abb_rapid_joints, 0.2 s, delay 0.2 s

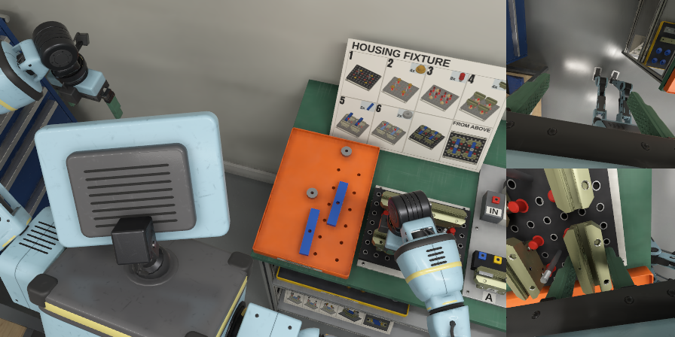R joints 116 81 -84 114 91 -94 -59, 422 -434 79, 0 0 -100, -100 -4 0, 41. L joints 7 134 51 99 135 -101 41, 414 293 361, 0 0 -100, 0 -100 0, 110. Torso joints 386. Base. Camera -37 -343 1294, 40 22 -89, 35 -93 -8
T_ROB_R: MoveAbsJ [116.1,81.0,-83.6,114.1,91.3,-93.9,-59.2], vmax, fine, tool0;
T_ROB_R: g_MoveTo 40.7;
T_ROB_L: MoveAbsJ [7.4,134.4,50.9,99.1,134.6,-100.6,41.4], vmax, fine, tool0;
T_ROB_L: g_MoveTo 110.0;
Set_torso [385.5];
Set_base [0.0,0.0,0.0];

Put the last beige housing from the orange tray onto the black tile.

T_ROB_R: MoveAbsJ [115.1,81.1,-84.0,114.3,90.6,-92.6,-59.2], vmax, fine, tool0;
T_ROB_R: g_MoveTo 30.7;
Set_base [0.0,0.2,0.0];
